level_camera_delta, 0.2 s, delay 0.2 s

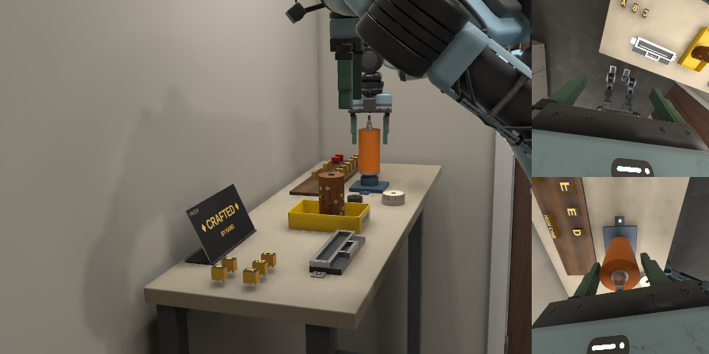R 262 309 1728, -1 100 0, 99 1 -17, 69. L 130 119 1057, 0 100 0, 25 0 97, 110. Base. Camera 443, -1 23 97, 100 4 0

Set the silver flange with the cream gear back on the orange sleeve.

R500482499500494499500 L500500500 B500500500
